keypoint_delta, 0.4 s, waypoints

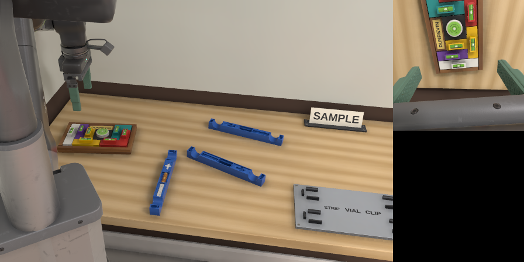R -301 603 1026, 0 100 0, -3 0 -100, 110. Camera 760, 1 57 82, 100 -2 0

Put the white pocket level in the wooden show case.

done
